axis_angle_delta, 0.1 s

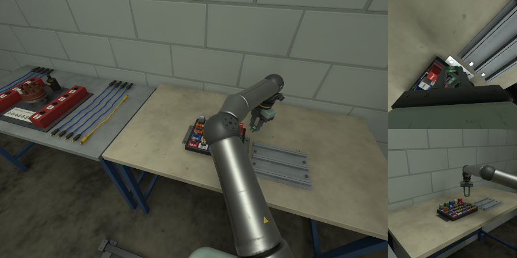R 668 64 99, -5 6 -100, -69 -72 -1, 28. Base. Camera 10 173 689, 67 20 -71, 28 -96 0

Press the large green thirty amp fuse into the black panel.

position: -1.6 2.2 0.2; rotation: -0.47 -0.60 0.64 20.2; gripper: 0.1
base: 0.0 0.0 0.0
